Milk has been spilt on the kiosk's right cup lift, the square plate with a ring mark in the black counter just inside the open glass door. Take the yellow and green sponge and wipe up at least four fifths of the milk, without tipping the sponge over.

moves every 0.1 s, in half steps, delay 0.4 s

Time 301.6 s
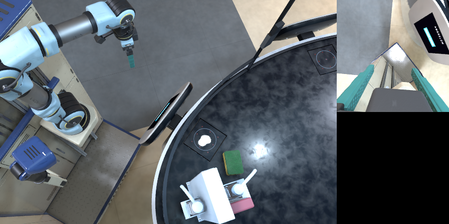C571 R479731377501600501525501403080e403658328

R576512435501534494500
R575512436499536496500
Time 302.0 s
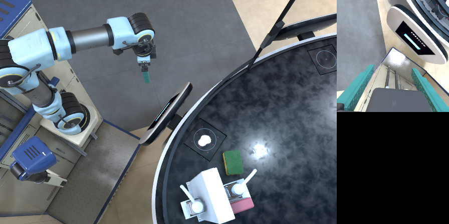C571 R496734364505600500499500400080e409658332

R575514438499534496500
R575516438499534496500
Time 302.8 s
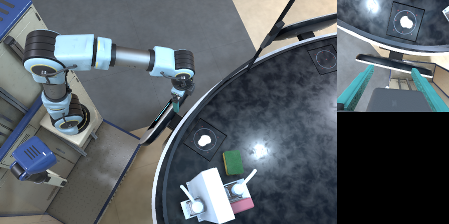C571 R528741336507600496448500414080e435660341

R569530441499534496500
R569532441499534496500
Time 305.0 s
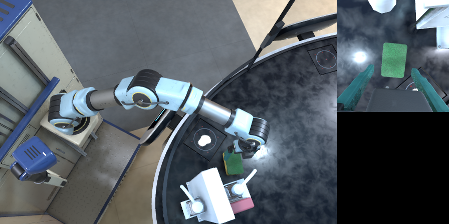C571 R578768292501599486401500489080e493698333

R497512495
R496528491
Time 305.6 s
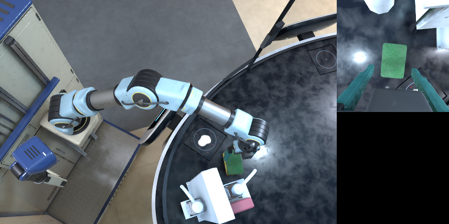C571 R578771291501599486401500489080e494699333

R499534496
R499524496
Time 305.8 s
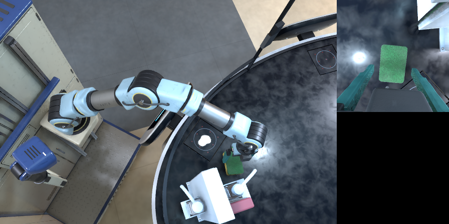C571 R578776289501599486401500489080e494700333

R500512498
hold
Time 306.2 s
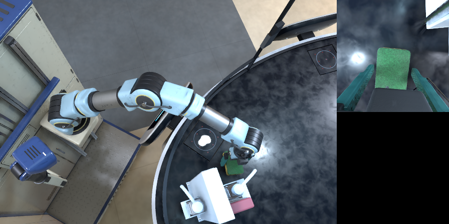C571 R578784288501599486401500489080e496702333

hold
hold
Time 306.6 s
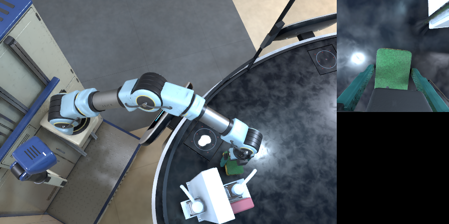C571 R578785288501599486401500489078e496702333

hold
hold
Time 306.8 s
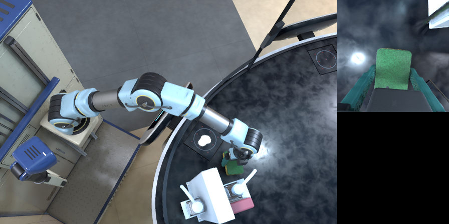C571 R578785288501599486401500489064e496702333

hold
R498498500500500500497
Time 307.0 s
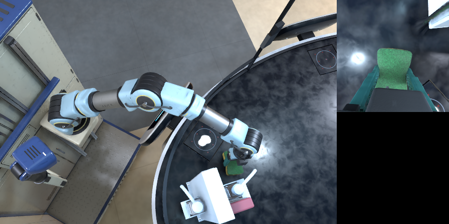C571 R578785288501599486401500489049e496702333

hold
hold
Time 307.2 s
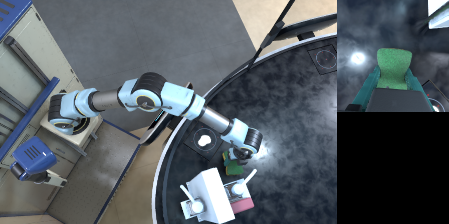C571 R578785288501599486401500489048e496702333

hold
hold
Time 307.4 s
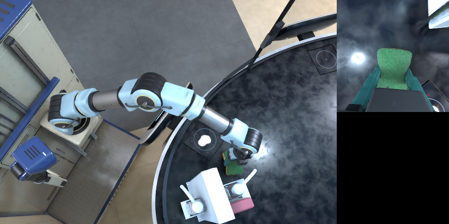C571 R578785288501599486401500489048e496702333

R495484505500504500500
R488472513500510500500
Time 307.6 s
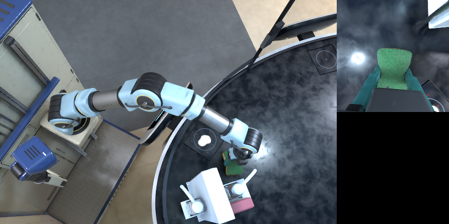C571 R578785288501599486401500489048e496702333

R480466521502518500500
R471470526502524500500
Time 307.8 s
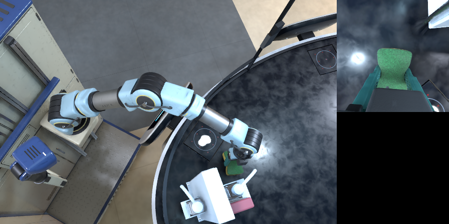C571 R578785288501599486401500489048e496702333

R462476532500528500500
R456480536500530500500
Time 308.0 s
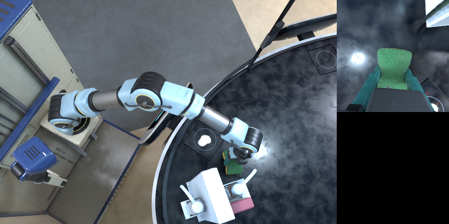C571 R577782290501599486400500492047e495700334

R452486536500532500500
R449490539500534500500
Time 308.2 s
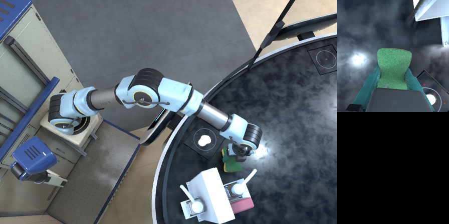C571 R574779292500599487400500501047e493697336

R448496543500534502500
R449500541500534502500
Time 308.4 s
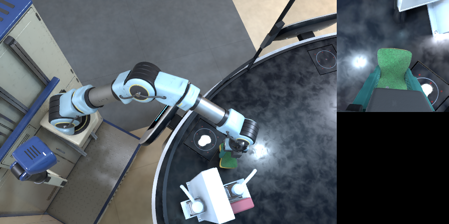C571 R569777296499599487401500512047e490693340

R457504538500530502500e475482538
R462504532500526500500e480486533
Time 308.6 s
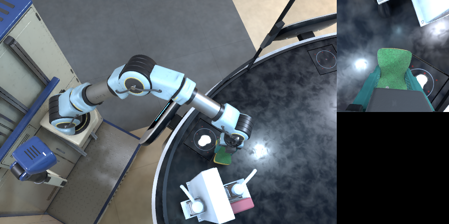C571 R564776300497599487403501524047e486690344

R470506524500520500500
R479506515500516500500
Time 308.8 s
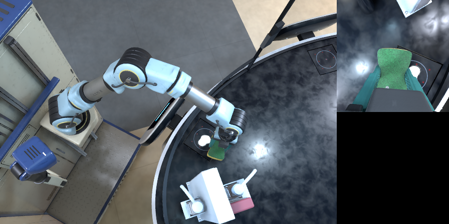C571 R559776305495599487407500536047e483687348

R488504509
hold
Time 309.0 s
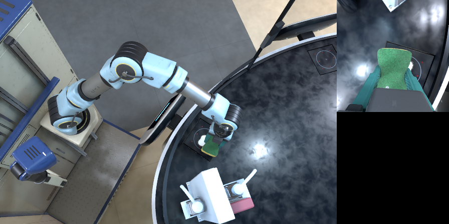C571 R555777309494599488411500545047e480685352

hold
R500498498
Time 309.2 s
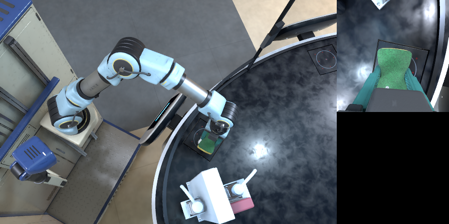C571 R553778310493599488414500551047e479684353

hold
hold
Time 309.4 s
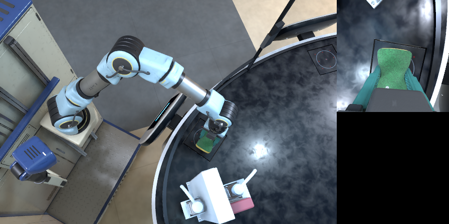C571 R552778311493599488414500552047e479684354

hold
R500500498
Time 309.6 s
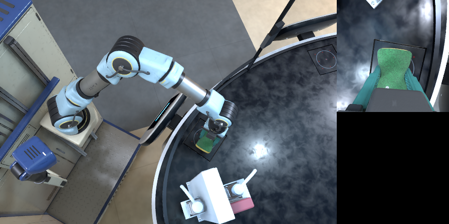C571 R552778311493599488414500552047e479684354

hold
hold
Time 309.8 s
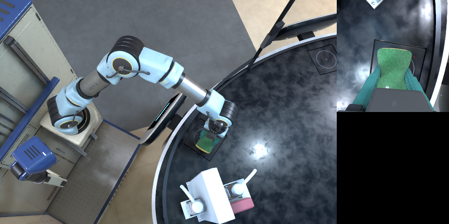C571 R552778311493599488414500552047e479684354

hold
R495506505500504500500
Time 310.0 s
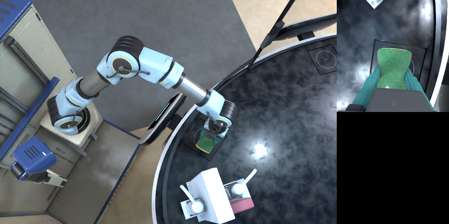C571 R552778311493599488414500552047e479684354

R490516512500510500500
R492524510
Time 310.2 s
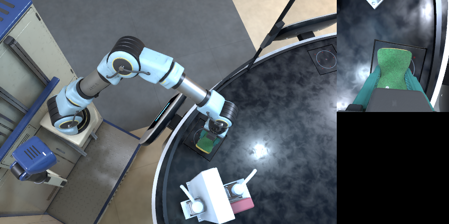C571 R552778311493599488414500552047e479685353

R495524505
R498520502
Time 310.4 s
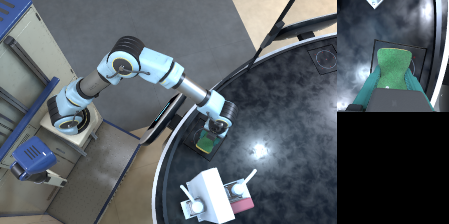C571 R552778311493599488414500552047e479685353

R498516502502500500500
R498508498
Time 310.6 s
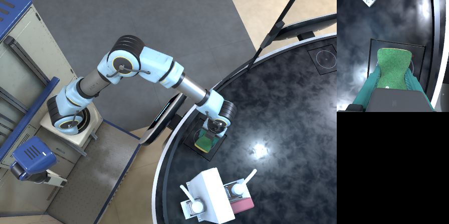C571 R551781312492599488417500555047e479685355

R497502495
R494500491
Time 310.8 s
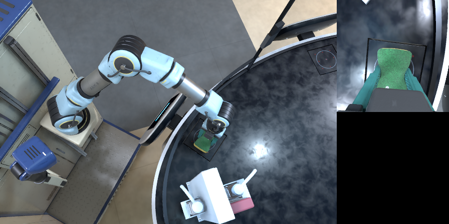C571 R551784312492599488417500555047e480686355

R492500489
R488500490
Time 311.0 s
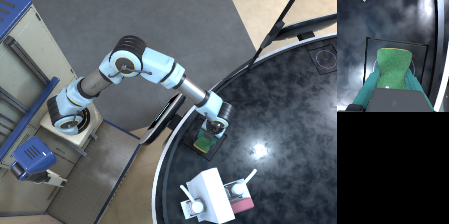C571 R551785312493599489417500555048e480686355

R487500495
R491500504
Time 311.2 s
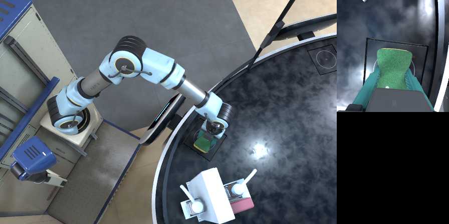C571 R550785312493599489417500555048e480686354

R497500515
R504500522
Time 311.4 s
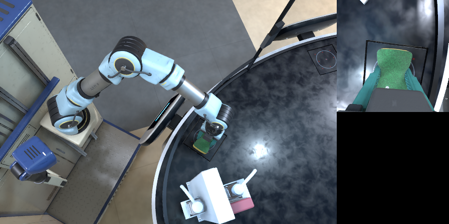C571 R549785311493599489417500555048e480685354

R511500522
R518500519
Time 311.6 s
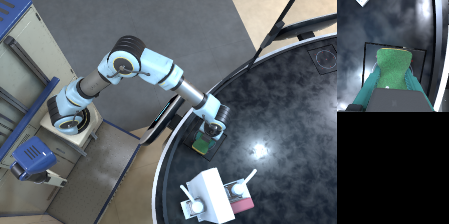C571 R549785311493599489417500555048e479685354

R521500514
R518500500
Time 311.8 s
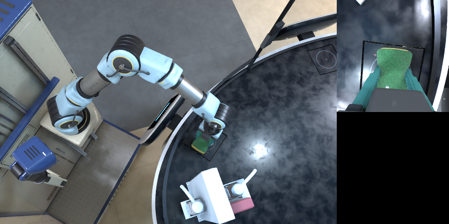C571 R549785313493599489417500555048e479685355

R513500485
R505498473500500500500
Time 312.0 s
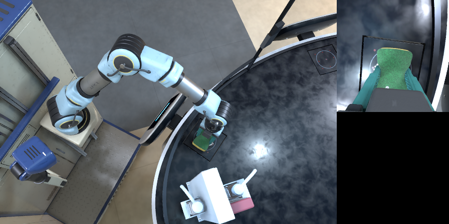C571 R551785315492599489417500555048e480686356

R491500467
R477500468
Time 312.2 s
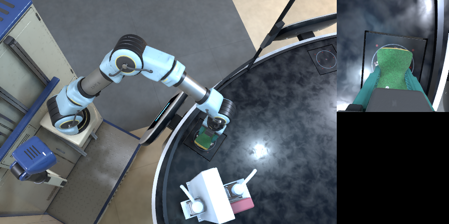C571 R552785316492599489417500555048e480687356

R470500475
R470500494
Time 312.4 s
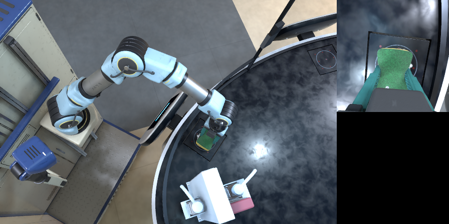C571 R554785314492599489417500555048e482688356

R474500513
R490500529
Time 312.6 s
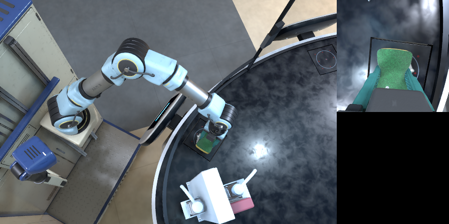C571 R552785310492599489417499555048e482687353

R505500536
R519500535
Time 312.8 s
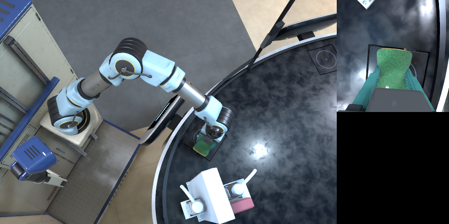C571 R549785309492599489417500555048e480685353

R526500529
R532500518
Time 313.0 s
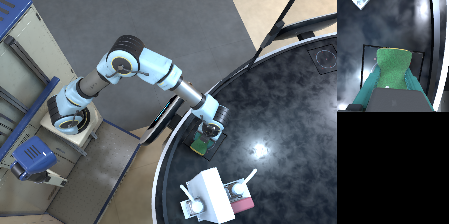C571 R547785311492599489417500555048e478684355

R531498504
R519500484
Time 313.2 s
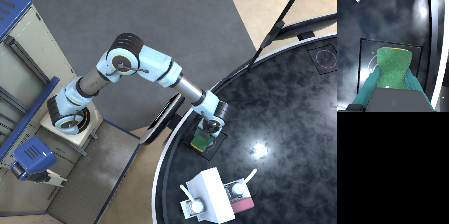C571 R548785314492599489417500555048e478684356

R504500469
R493500465
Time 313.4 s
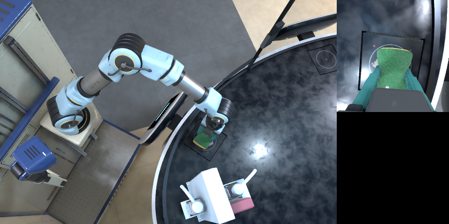C571 R552785317492599489417500555048e481687357

R488500470
R488498482
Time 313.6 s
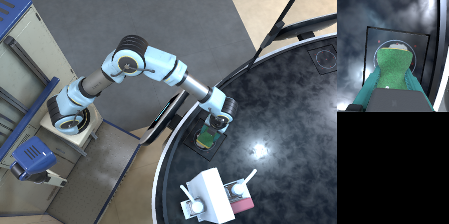C571 R555785316492599489417499555048e483689356

hold
R498500498
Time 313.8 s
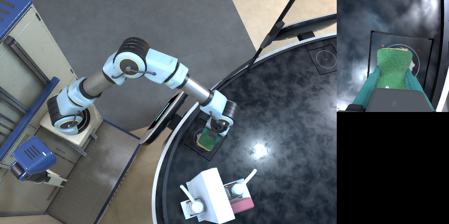C571 R555785313492599489417499555048e483689355

hold
R500498498
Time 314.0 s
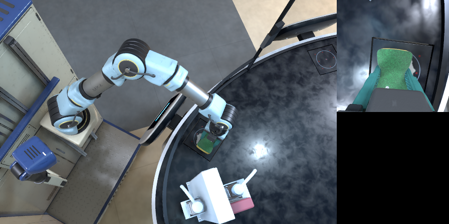C571 R553785310492599489417499555048e482688353

R503486495500496500500
R508474490500490500500
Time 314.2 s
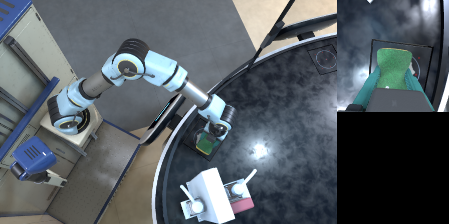C571 R553785310492599489417500555048e482688353

R515470485498484500500
R522474479498478500500
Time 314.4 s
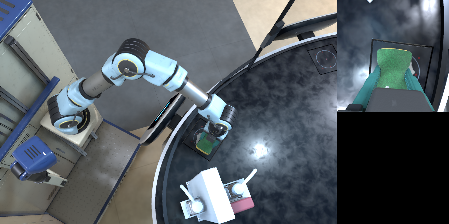C571 R553785310492599489417500555048e482688353

R531478473500474498500
R536480466500470498500
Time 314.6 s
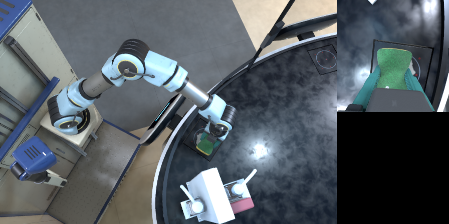C571 R554782309492599489415499553047e482687352

R539486463500468500500
R541492463500468500500
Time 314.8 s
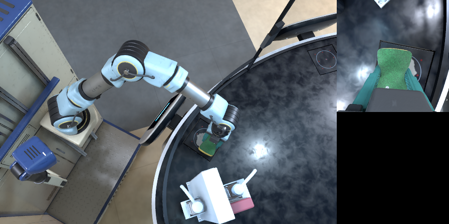C571 R556780308493599488412500548047e482687352

R543502462500468500500
R542508465500468498500
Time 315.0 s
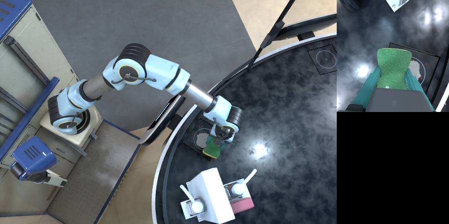C571 R560778304495599487407500536047e485689348

R540514465500470498500
R536516466500470498500
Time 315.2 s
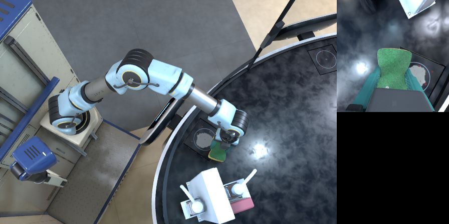C571 R565777300496599487403500524047e487691344

R531518471500474500500
R524518477498478500500
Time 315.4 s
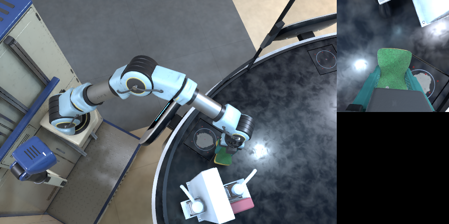C571 R570778296498599486401500512047e490694340

R515520483498486498500
R508520490500492498500
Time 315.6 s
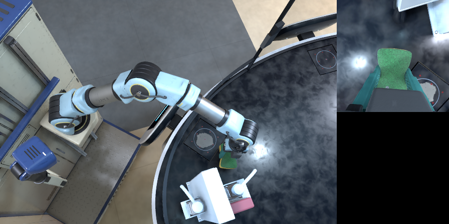C571 R573779293499599486400500504047e492696339

R503512495
R500502498500498500500
